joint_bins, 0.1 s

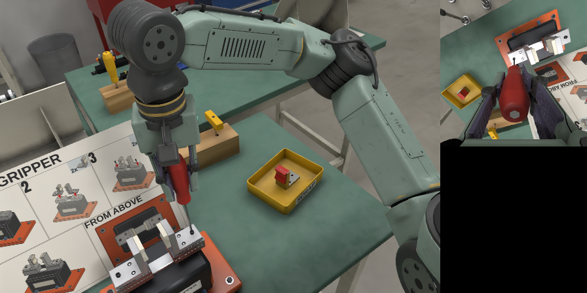R joints 29 113 -60 101 121 -112 117, 583 193 297, -1 1 -100, 54 84 0, 26. Torso joints 616. Base. Camera 249 362 697, 59 -45 -67, -66 -74 -8

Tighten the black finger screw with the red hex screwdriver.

127 126 129 128 127 126 88 39 129 128 128 128
